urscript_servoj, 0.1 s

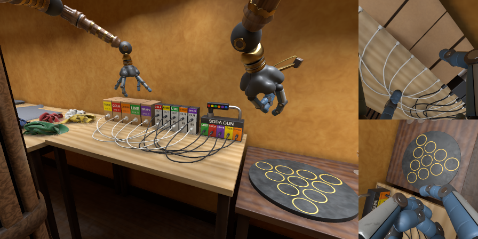R joints 96 107 -129 129 28 -45 -78, 485 -647 279, 48 -34 -81, -66 47 -58, 0, tips 0 22 146, 17 0 179, 0 -24 104, -18 0 179. L joints 32 99 -121 86 96 -54 -128, 793 205 254, 14 -1 -99, 99 0 14, 120, tips 0 70 179, 146 0 157, 0 -70 179, -146 0 158. Torso joints 525. Base. Camera -224 -607 429, 87 39 -29, 41 -91 1
servoj([1.6808, 1.8636, -2.2594, 2.2598, 0.4903, -0.7913, -1.3659]) # right
rq_move(255) # right
set_thumb([0.000, 0.022, 0.146]) # right
set_index([0.017, 0.000, 0.179]) # right
set_middle([0.000, -0.024, 0.104]) # right
set_ring([-0.018, 0.000, 0.179]) # right
servoj([0.5647, 1.7345, -2.1153, 1.5059, 1.6718, -0.9489, -2.2409]) # left
rq_move(98) # left
set_thumb([0.000, 0.070, 0.179]) # left
set_index([0.146, 0.000, 0.157]) # left
set_middle([0.000, -0.070, 0.179]) # left
set_ring([-0.146, 0.000, 0.158]) # left
set_torso([0.525])
set_base([0.000, 0.000, 0.0000])

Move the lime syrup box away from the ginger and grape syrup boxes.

servoj([1.6836, 1.8640, -2.2592, 2.2618, 0.4881, -0.7908, -1.3655]) # right
set_thumb([0.000, 0.029, 0.138]) # right
set_index([0.017, 0.000, 0.178]) # right
set_middle([0.000, -0.025, 0.111]) # right
set_ring([-0.017, 0.000, 0.178]) # right
servoj([0.5101, 1.6700, -2.0949, 1.3342, 1.7291, -1.0053, -2.3640]) # left
rq_move(56) # left
set_thumb([0.000, 0.088, 0.179]) # left
set_index([0.147, 0.000, 0.156]) # left
set_middle([0.000, -0.089, 0.179]) # left
